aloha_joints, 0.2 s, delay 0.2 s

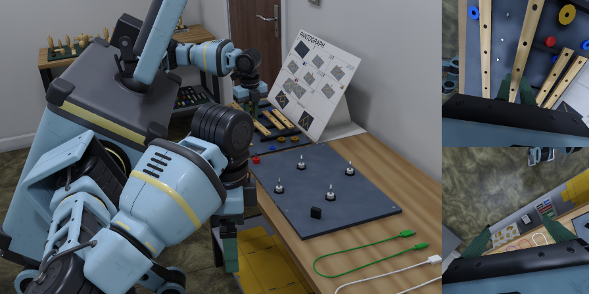R joints 147 81 -81 125 -67 114 -130, 349 -384 231, 0 -1 -100, 0 100 -1, 110. L joints 108 89 -78 114 89 -89 -42, 400 485 46, 0 1 -100, 92 40 0, 19. Torso joints 337. Base. Camera 386 -996 744, -6 88 -48, 100 3 -8
[1.881, 1.562, -1.354, 1.994, 1.551, -1.549, -0.729, 0.17, 2.559, 1.407, -1.420, 2.181, -1.161, 1.993, -2.274, 1.00, 0.337, 0.000, 0.000, 0.000]

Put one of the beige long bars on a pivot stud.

[1.994, 1.410, -1.340, 1.985, 1.596, -1.675, -0.436, 0.00, 2.552, 1.410, -1.426, 2.184, -1.168, 1.986, -2.277, 1.00, 0.341, 0.000, 0.000, 0.000]
